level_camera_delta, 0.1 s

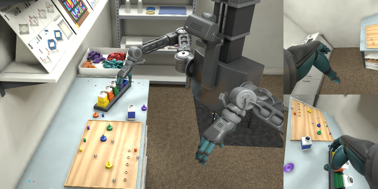R -110 940 1567, -1 100 1, -71 0 -71, 60, tips 15 9 124, 24 84 125, 7 84 125, -10 40 66. L 244 725 754, -1 100 0, 81 1 58, 96, tips 15 12 123, 21 -106 124, 4 -106 125, -13 -107 122. Base. Camera 1103, 0 54 84, 100 0 0

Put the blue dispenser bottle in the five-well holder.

R508501473499481500501t500500500i500500500m500500500r500499500 L500500500 B500500500
